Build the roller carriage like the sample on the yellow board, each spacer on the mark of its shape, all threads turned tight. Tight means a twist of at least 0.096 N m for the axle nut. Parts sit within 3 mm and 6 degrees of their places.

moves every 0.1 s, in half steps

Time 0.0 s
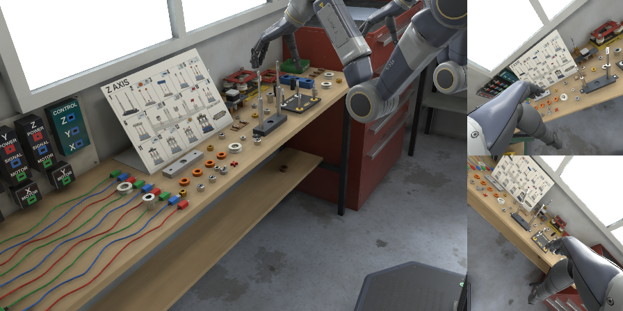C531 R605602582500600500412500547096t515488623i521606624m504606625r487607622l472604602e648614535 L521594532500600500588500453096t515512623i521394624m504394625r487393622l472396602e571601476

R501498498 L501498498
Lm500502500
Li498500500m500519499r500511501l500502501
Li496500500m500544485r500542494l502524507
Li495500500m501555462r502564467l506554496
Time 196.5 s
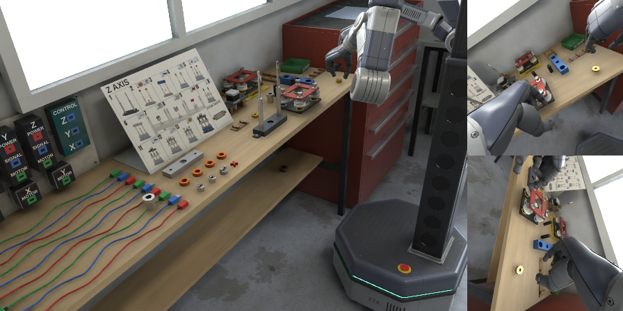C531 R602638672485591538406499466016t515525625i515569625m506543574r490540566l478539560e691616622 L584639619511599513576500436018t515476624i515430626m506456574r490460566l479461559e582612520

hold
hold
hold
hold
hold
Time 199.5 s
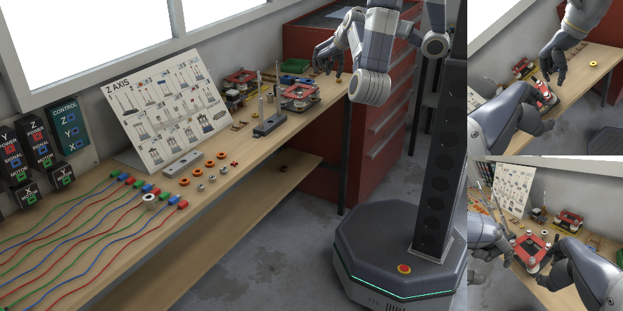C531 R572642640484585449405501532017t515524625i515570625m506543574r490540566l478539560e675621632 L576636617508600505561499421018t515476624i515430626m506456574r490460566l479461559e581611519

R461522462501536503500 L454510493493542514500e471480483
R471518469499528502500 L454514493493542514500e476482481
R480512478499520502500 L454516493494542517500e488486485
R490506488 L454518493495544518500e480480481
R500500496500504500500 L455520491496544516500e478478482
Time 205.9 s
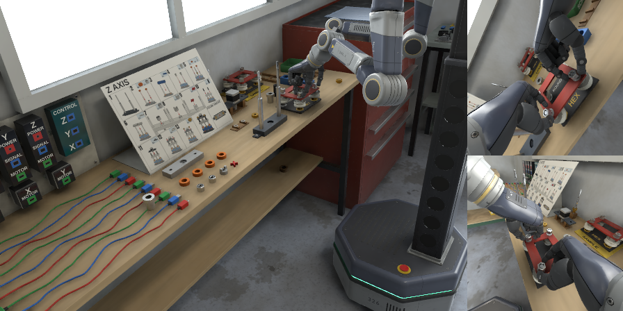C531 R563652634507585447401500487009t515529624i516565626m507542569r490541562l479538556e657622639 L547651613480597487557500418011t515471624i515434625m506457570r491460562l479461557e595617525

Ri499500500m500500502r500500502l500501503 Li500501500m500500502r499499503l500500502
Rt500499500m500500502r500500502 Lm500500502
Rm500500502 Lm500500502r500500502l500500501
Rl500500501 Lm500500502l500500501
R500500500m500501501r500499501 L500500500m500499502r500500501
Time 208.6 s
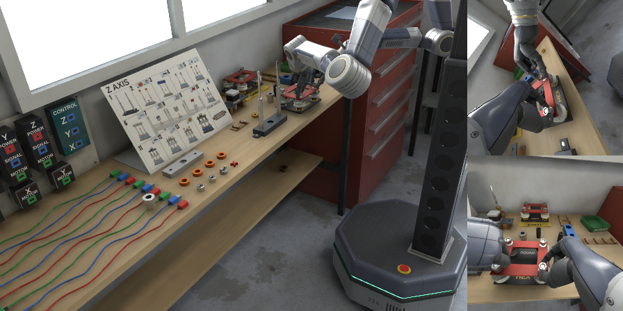C531 R564652633455585472447500585004t514533624i516560626m507544564r490541557l478541552e679620634 L546652612479597511453500412005t516467624i516440625m507456564r490459557l478459552e565600512

Rt504512497m500501498r500501499l500501499 Lm500499498r500499499l500499499
L504496500
hold
Rt504512496r499501499 Lr499498499
hold
hold
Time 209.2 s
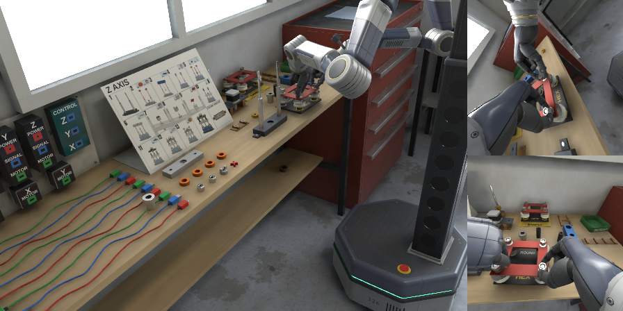C531 R564652633455585472447500585004t514532624i516559626m507545563r490542556l478542551e679620634 L546652612479597511453500412005t515468624i516440625m507455563r490457556l478458551e565600512

R500498500500484500500t503508498i501492498 L504496500500486500500t500493498i501508498
R500498500500468500500t500502500i500498500 L504496500500468500500t500498500i500502500r500501500
R499500502500454500500t500499500i500501500 L504496502499452502500t501501500i500499500
R498500504500444500500t500498500i500502500 L504498502499442502500t501502500i500497500
R497500505500438500500t500496500i500503499 L504500502500436500500t501503500i500497500
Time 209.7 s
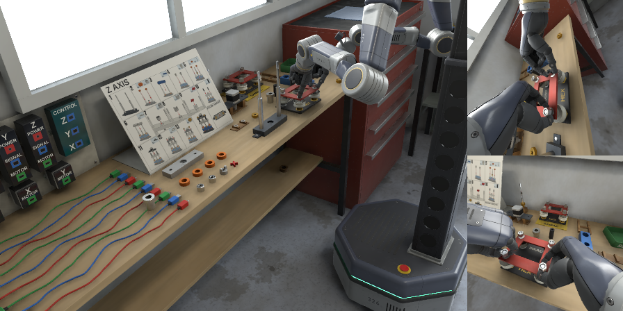C531 R564652633470585457419501558008t515530625i516562626m507545563r490542556l478542551e679620633 L547651612476597502492500400009t515470625i516438626m507455563r490458556l478458551e577606513

R496500504500434500500i500503500 L501500503500430500500
R496500503500430500500t500497500 L498498504499426502500
R496498500502424501500t500499500i500501500 L498498504497420501500i500499500m500501505r500502503l501502504e555534550
R494498499501418503500t500501500m500499503r501498502l501498502 L498498504499414502500m500501504r500501506l500501503
R496496500499436502500i499501500m500497504r501497503l500498504 L499496502501434503500m500500505r500501505l501502506
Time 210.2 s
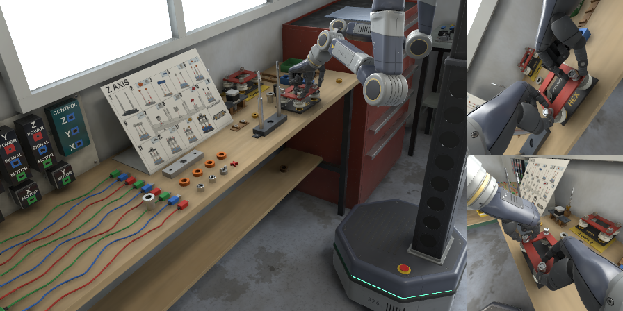C531 R563652633504585447400500493011t514528625i516564626m507544564r490541557l478541552e660622637 L547651613481597486561500421011t515472625i516436626m507456566r490459560l478460554e595616525

R498496499499470502500m500499507r500499506l501498505 L500498500499470502500m500500502l500500503
R504498497m500500504r500500504l500499503 L502500496m500502505r500500502l500500503
Rt501500500m500500503r500500503 Lr500500502l500500502
Rm500500502r500500502l500500502 L501500498500500500500m499501504r500500502
Rm500500502r500500502 L500500500r500500502
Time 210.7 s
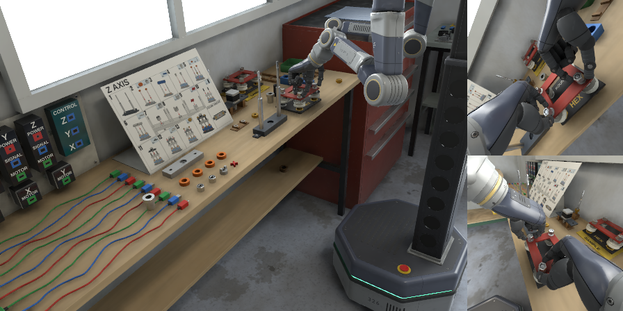C531 R563651633508585448401500485010t515528625i515566626m507543570r490540563l478539557e656621639 L547651613482597484567500425010t515472625i516435626m506457572r490460564l478460558e596618528

R500500500t500506500i501493500m499501505r500500504l501500503 Lt499494500i500506500m500499503r500500503l501501502
L502500496m500499502
R502500496500502500500t500506500i501492500 L503500495500502500500t500494500i501507500
R504498497500510500500t500502499i500495499 L502498496500510500500t500498499i500504499
R505500498500526500500t501506498i501493498m500500499r500500499 L502500496500526500500t500495498i501508497m500500499r500500499l500499499
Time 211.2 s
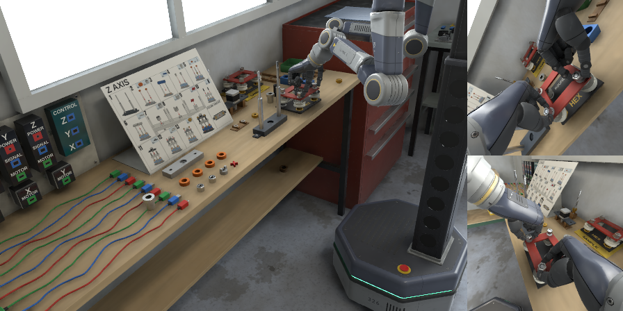C531 R563651633504585447400500492005t515531625i515560627m506543575r490540566l479539559e657622638 L547651613481597485562500421005t515468625i515439626m506456574r490460566l479461560e596617527

R508502497501556498500t501511497i501489496m500500497r500500497l500500498 L503502495500558500500t500490497i501512496m500500497r500500497l500500498e476480454
R511500496501578498500t502514496i502487495 L505500494500584500500t500487496i502514495l501500497
R511500496500578500500m500500497r500500497l501500497 L504498493500582500500m500500497r500500497l501500497e443466449
R509500496500568500500m500500497r500500497 L503500495500572500500t500489497m500500497r500500497
R507500495500564500500t502512496m500500497l501501498 L502500496500570500500t500490497m500500497r500500497l501499497
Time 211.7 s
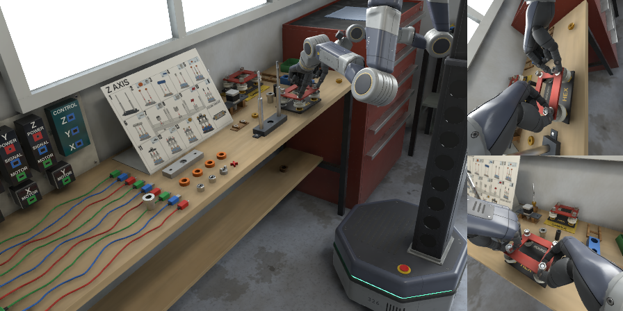C531 R564652633472585455416501554003t515533624i515560626m506544570r491540562l479539556e677621633 L547651612476597500497499400004t515466624i515439626m506456570r490460562l479461556e584610515

R505500494500562500500m500500497r500500497l500500498 L500498496502568501500m500500497r500500497
R506500492500562500500 L501498494503566499500
R505498494501554503500m500500497r500500497l500500498 L500498496501556498500m500500497r500499497l500500498
R503498495501532503500 L499498497500532500500
R501498498m500500497r499501498l500501498
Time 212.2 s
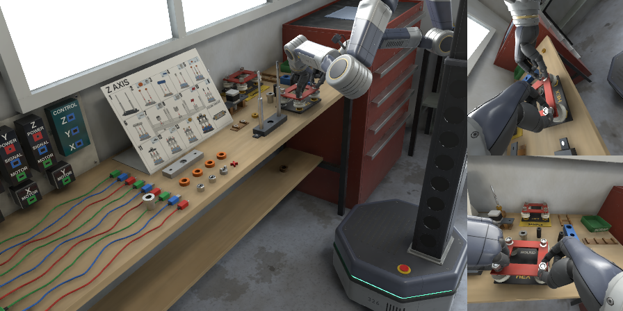C531 R564652632455585472447500585004t514533624i515560626m506544567r491540558l479540553e680620635 L546651612479597511453500412004t515467624i515440626m506456566r490459558l479460553e566600512

L503498499500502500500m500500497r500499498l500499498
Rt503512497m500500497l500501498
Rr500501499
Lm500499498r499499499l500499499
Rt503511497i502488496m500501499l500501499 Lt500490497i502513496m500499499
R500498500500488500500t502505499i501495499l500501500 L503498499500488500500t500496499i501506499
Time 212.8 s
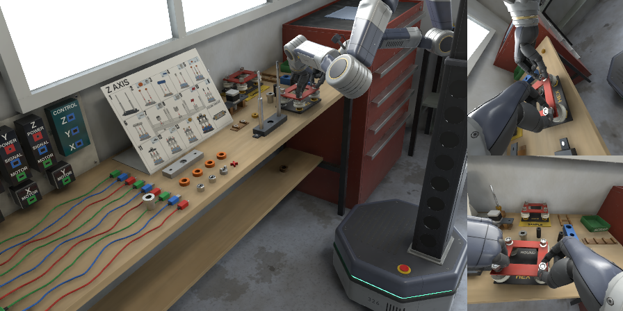C531 R564652632455585472447500585004t514533624i516560626m506544563r490541557l478541551e679620635 L546651612479597511453500412004t515467624i515440626m507455563r490458556l478459551e566599512

R500498500500474500500t500499500i500501500m500500501r500499501l500500501 L504498502500474500500t500501500i500499500m500501501r501501500l500501501
R499500502500458500500t500498500i500502500m500499501l500499501 L504500502500460500500t500502500i500498500
R498500504501446498500t500497500i500503500 L504500502500448500500t501502500i500497500
R497500505500440500500t500496500i500503500 L503498504499444502500t501503500i500496500
R497500505500434500500i499503500 L503498504499440502500i499497500
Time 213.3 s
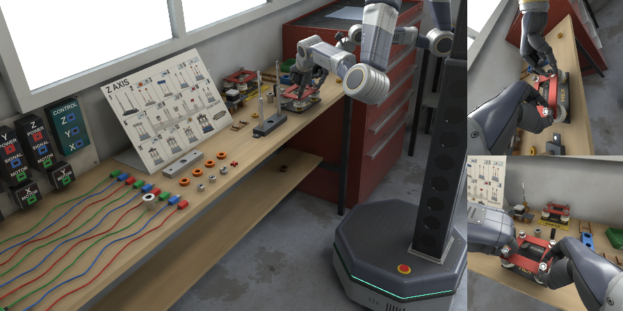C531 R564652632471585456417501556009t514529625i516563626m506544564r490540558l478541552e678621633 L547651612476597502491500400009t515470625i516436626m507456564r491459556l478459552e579607513

R496500503502432501500 L501498503500436500500t500502500e567538532
R496498500499428502500t500501500m500500502r500500501l501500501 L498498504500434500500t499500500m500500504r499500503l501501502
R495498497500418500500r500500502 L499500502497426501500i500500499r499501503l501501505
R495498497499422502500m500499503r500500503l500500502 L499498502499430502500m500502505r500501507
R497498501499454502500m500499503r500500503 L499496502501460503500m500500506r500501505
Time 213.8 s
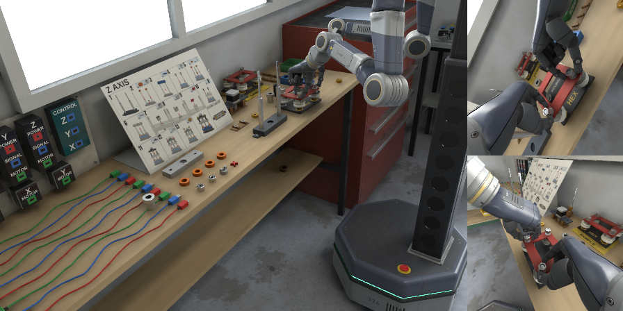C531 R563652633506585447401501489011t514529625i515566626m506544566r490540559l478541553e657622638 L547651613480597487553500415011t515471625i515434625m507457568r490460560l479461556e595616525

Rt501500500m500498504r500500504 L500498500499488502500i500501500l500500502
R504498496m500499504r500500504l501498503 Lr500500502l500500502
Ri500499499m500500502r500501503l501498504 L504498497500500500500m499500502r500500502
Rm500500502r500500502 Lm499500502r500500502l500500502
Rt500506500i501493500m500502504r500500502l500500503 Lt500494500i500505500r500500502
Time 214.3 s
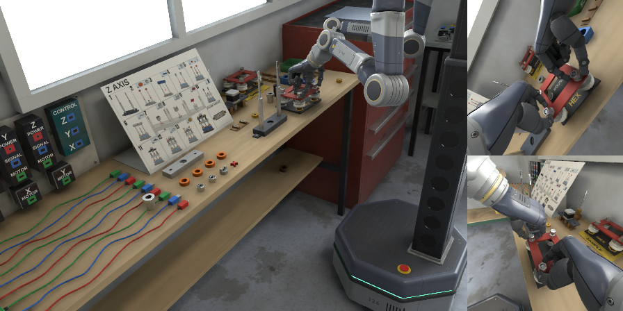C531 R563652632509585448402500483009t515529625i515565625m506542570r490541565l479539557e655622639 L547651613480597486558500419010t515471625i515435625m506457573r490460565l478461558e596617526

Ri500495500 L501500498
R502500496500504500500i501495500 L501500498500504500500i501506500m500500501
R504498497500512500500t500502499i500497499 L501498498500512500500t500500499i501506500
R505500498500528500500t501506498i501494498 L502500496500528500500t501495498i501505498e484488478
R507502499500560500500t502510497i502490497m500500497r500500497l501501498 L504502496500556500500t501490497i501508497m500500497r500499498l501500498
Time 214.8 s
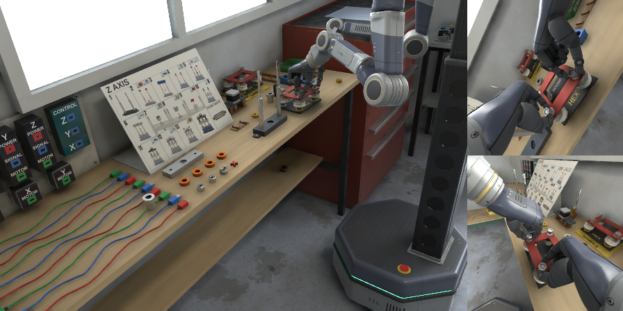C531 R563652632504585447400501494005t514532625i515560626m506544574r490540566l478539559e659622637 L546651613479597488549500413005t515469624i516440626m506457574r490460566l478461559e594616523

R511500496502580501500t502513496i502488496 L505502494500574500500t501486496i502511495r500500497e453470452
R511498496502576501500m500500497r500500497l501500497 L503500495500572500500m500500497l501499497e440466459
R509498496500568500500m500500497r500500497l500500498 L502498496500564500500t501489497i502513496m500500497r500500497
R507500495500564500500m500500497r500500497l500500498 L502500496500560500500i502512496m500500497r500500497l500500498
R507500495500562500500t503511497m500500497r500500497l500500498 L502500496500558500500m500500497r500500497l500500498
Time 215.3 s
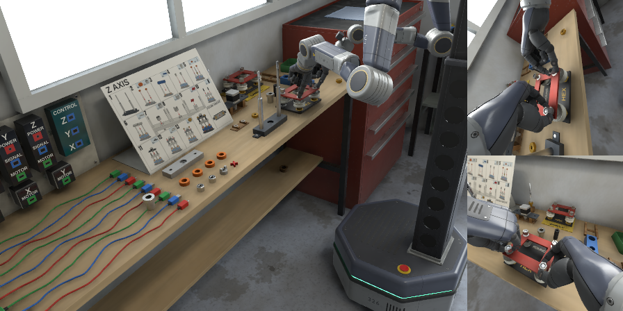C531 R564652632470585457419501559003t514534624i516560625m506544569r490540561l479540556e679620634 L546651612476597503486499401004t515466624i516439625m506456570r490460562l479460556e578606513

R505498494500562500500 L502498496501556498500
R505498494499556502500m500500497r500500497l500501498 L502498496501550498500t500489497m500500497r500500497l500499498
R503498495501534503500 L501498498502530501500
Rm500500497r500501498l500501498 L503498499502510501500e485490499
Lm500500497r499499498l500499498
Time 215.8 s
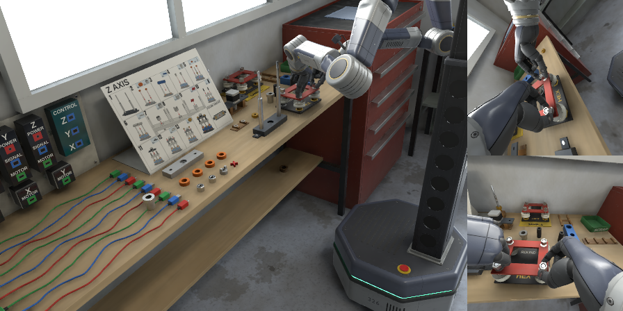C531 R564652632455585472447500585003t514534624i516561626m507544565r491540558l479541553e679620635 L546651612479597511453500412004t515466624i516439625m506456566r491460558l479459553e565599512

Rm500501498r499501499l500501498
R502498501500496500500t502508498i501491497 L503498499500496500500t500492498i501509498r500499499l500500499
R502498501500482500500t501502499i501497499m500500501r500499500l500500501 L504498502500482500500t500498499i500502499m500500501r501500501l500501501
R501498503500468500500t500499500i500501500r501499501 L505498503500468500500t500501500i500499500m500500502r501501501
R500500504500454500500t500498500i500502500 L504500502500456500500t501502500i500497500r500501501
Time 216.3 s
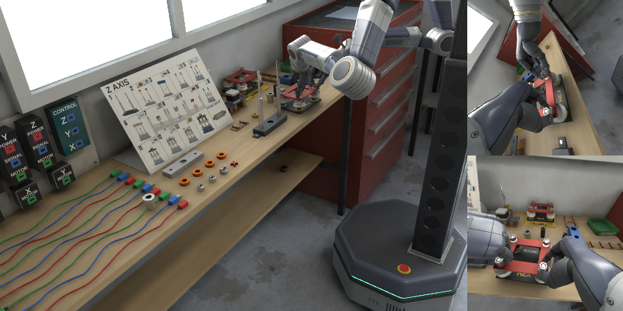C531 R564652632459585466436500577005t514533624i516562626m507545565r490540557l478541552e680620634 L546651612478597509465500406006t514468624i516439625m506456565r491460558l478459553e569601511

R497500505500444500500t500497500i500503500 L503500504500448500500t501502500i500497500
R497500505501438498500 L503498504500444500500t501502500
R496498504500434500500t500498500 L503498504500440500500
R496498503500432500500 L503498504497438501500
R496498500500424500500 L501498503497432501500
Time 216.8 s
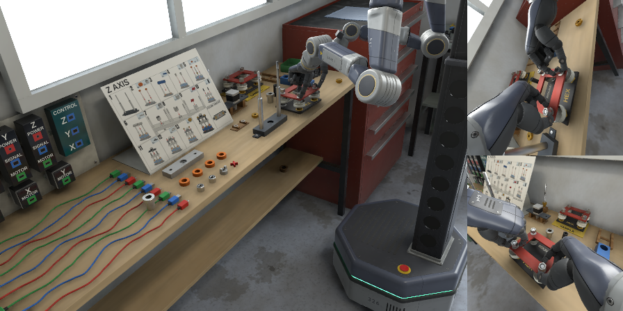C531 R564652632486585449404501529010t514529624i516565626m507544565r491540558l478541553e671622634 L547651612477597495519500402010t515470625i516436625m506456566r491460558l478459553e589612518

R494498499499416502500 L499500502500424500500t500501500m500500502r500500501l501500501e543530548
R494496499499434502500m500500502r499500503l501499502 L496498503501442503500m500501503r500500503l501501503
R498496499501470503500t501500500m500501504r499500504l500499504 L499496502499474502500i499500500m500502504r500500504l500501504
Rm500499506r500499503l500500503 Lm500501504l500501504
Rr500500502l500500502 L504498497m500500502r500500502
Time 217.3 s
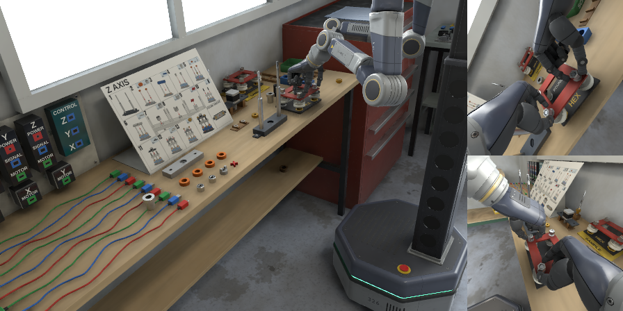C531 R563652633508585448401500484011t515529624i516565626m507545569r490540562l478540556e655622639 L546651613481597486556500417010t515471625i515435625m506458570r491460562l478461557e595617525

R504500497i499500500m500499504r500500502l500500502 Lm500500502r500500502
Rr500500502 Lm500500502r500500502l500500502
Rm499500502r500500502 Lr500500502
Rm499500502r500500502l500500501 L500502500m500499502
Rr500501502l501499502 Lr499500502
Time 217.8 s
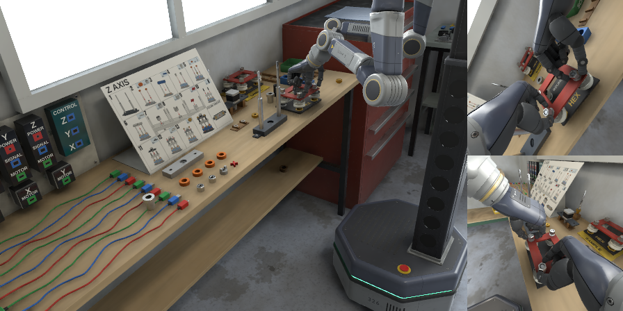C531 R563652632508585448401500484010t515529624i515565626m506543573r490540564l478540558e655622639 L546652613480597486556500417010t515471624i515435625m506458572r491460565l478461559e595617525

hold
L501498498m500499501
Lm500499501
Rt500505500i501494500 Lt500495500i501505500
hold
R503498499500502500500i501493500 L501500498502502501500t499495500i500505500
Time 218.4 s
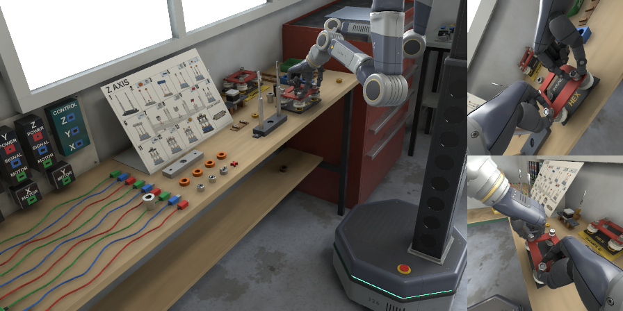C531 R563652632508585448401500484006t515531625i516561626m506543574r490540566l479539560e655622639 L546652613480597486556500417006t515469625i516439626m506456574r490460566l478461560e595617525

R503498499500510500500t500499500i500495500 L501500498502510501500t500500499i500505500
R503500499500526500500t501504499i501494498l500500499 L501500498500524500500t500497499i500502499
R507502499501556498500t501509497i501491496m500500497r500500498l500500498 L502500496498552499500t501492498i501506498m500500499r500499499l501500499e476482468
R512502499501580498500t502514496i502489495r500500497l500500497 L504500496500574500500t500487497i501509497m500500497r500500497l501500497
R511500496500578500500m500500497 L503500495502572501500t500486496i502511496
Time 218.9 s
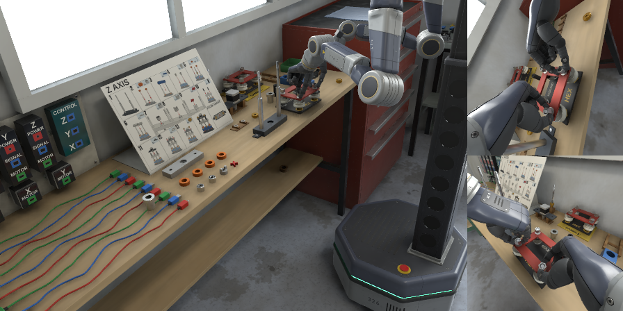C531 R564652632485585450405501531004t515533624i516560625m506544572r490540564l479539557e670622635 L546652612476597496515500401004t516467624i515440626m506456572r490460564l479461558e589613518

R509498496499568502500t501511497m500500497r500500497l501500497 L502500496502562501500i502512496m500500497r500500497e434466467
R506498496499562502500m500500497r500500497 L501500498500558500500t500489497m500500497r500500497l501500498
R505500494500560500500t502510497m500500497l501501498 L499498497500556500500m500500497l501499498
R505498494500560500500m500500497r499500497l500500498 L500498496500556500500m500500497r500500497l500499498
R505498494499556502500 L500500496500552500500m500500497r500499497l500500498
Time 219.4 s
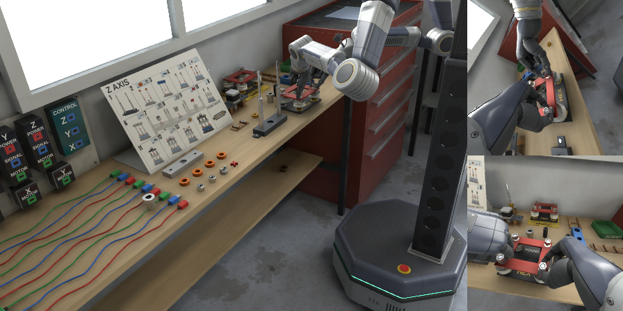C531 R564652632459585467438501578004t514533624i516560625m506544568r490540560l479540554e680620634 L546652612478597509461499408004t516467624i516440625m507456568r490460560l479460555e570602512

R502498496499536502500m500500497r500501497l500500498 L501498498500532500500
R501498498500514500500 Lt499489497m500500497r500499497l500499498
R502498501t503510497m500500497r500501498l500501498
Lm500500497r500499498l500499498
hold
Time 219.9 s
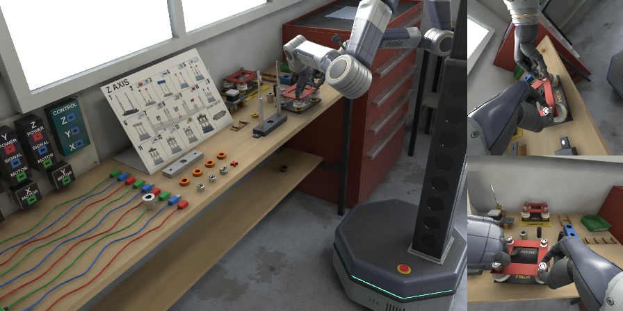C531 R564652632455585472447500585004t514533624i516560625m506544564r490541557l478541552e679621635 L546652612479597511453500412004t516467625i516440625m507456564r490459557l478459552e566600512

Rm500501499r500501499l500501499
R502496501 Lm500499499r500498499l500499499
L504496500
Rt503511497r499501500
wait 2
R502496501500484500500t502506499i501494499 L503498499500484500500t499494498i501506498
R502498501500466500500t500500499i500499500r501500500 L504498502500468500500t501500500i500499500
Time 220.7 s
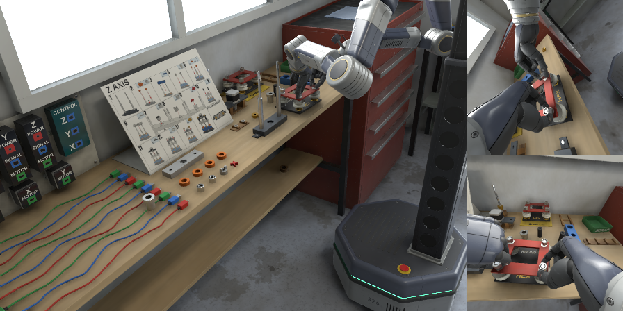C531 R564652632457585469443501582005t514532624i516560625m506545563r490543556l478542551e679620635 L546652612478597510458500409005t515467625i516440625m507455563r490457556l478458551e567601512

R501498503500454500500t500499500i500501500 L504498502500454500500t501502500i500498500
R498498504500444500500t500497500i500502500 L504498502500446500500t501503500i500497500
R497498505500438500500i500502499 L504498502500442500500t500503500i499497500
R496500503500434500500 L503500504500438500500
R495500502499432502500 L500500504499434502500m500500502r500501502l500501501
